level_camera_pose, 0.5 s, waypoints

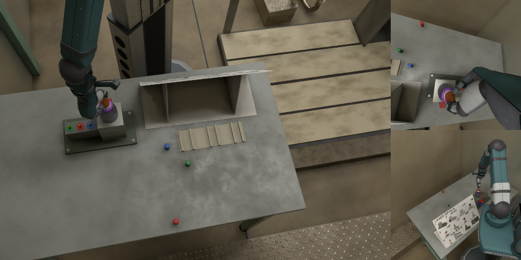R -197 1051 488, 26 80 54, -35 60 -72, 13, tips 14 27 124, 15 64 125, 6 45 63. Base. Camera 1296, 7 93 36, 100 -8 0
R451763372526580554465560428013t500500500i500500500m500500500 B500500500

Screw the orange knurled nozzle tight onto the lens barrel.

R450763374560580501420560499000t504522493i504478492
